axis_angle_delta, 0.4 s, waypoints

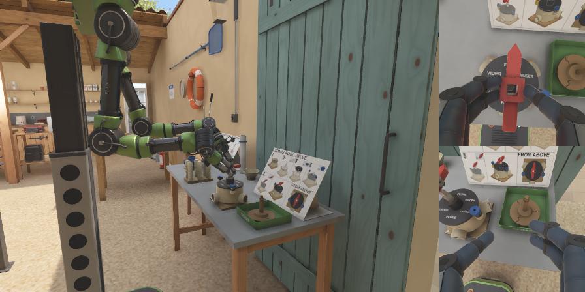R 482 -219 1039, 68 14 -71, 20 -98 0, 48, tips 0 -33 145, 12 32 146, -12 32 147. L 596 -6 1014, 39 -1 -92, -2 -100 0, 27, tips 0 23 145, 12 -22 146, -12 -21 147. Base. Camera 47 -1151 1329, 39 91 -17, 92 -40 -1

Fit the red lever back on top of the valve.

right position: 0.0 0.0 0.0; gripper: 4.9; index: 0.0 0.1 0.0; middle: 0.0 0.0 0.0
left position: 0.1 0.0 -0.4; rotation: 0.66 0.74 -0.17 0.1; gripper: 1.2; thumb: 0.0 -1.1 -0.3; index: 0.0 0.9 -0.3; middle: 0.0 1.1 -0.3
base: 0.0 0.0 0.0
